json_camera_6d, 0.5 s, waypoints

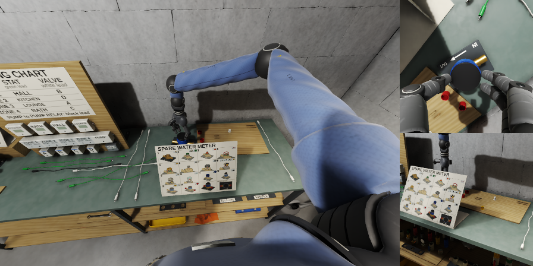R -122 5 969, 0 69 72, -71 -51 48, 66, tips 0 -45 177, 15 43 178, -15 44 178. Base. Head -16 46. Camera 829, 0 -69 -72
{"arm": {"position": [-0.122, 0.005, 0.969], "rotation": [-0.703, 0.513, -0.493, -0.712, -0.510, 0.484], "gripper": 0.066, "thumb": [0.000, -0.045, 0.177], "index": [0.015, 0.043, 0.178], "middle": [-0.015, 0.044, 0.178]}, "base": [0.000, 0.000, 0.000], "head": [-0.279, 0.803]}

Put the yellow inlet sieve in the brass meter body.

{"arm": {"position": [-0.112, -0.003, 0.959], "rotation": [-0.702, 0.513, -0.493, -0.712, -0.509, 0.484], "gripper": 0.056, "thumb": [0.000, -0.038, 0.177], "index": [0.015, 0.036, 0.178], "middle": [-0.015, 0.036, 0.178]}, "base": [0.000, 0.000, 0.000], "head": [-0.277, 0.803]}
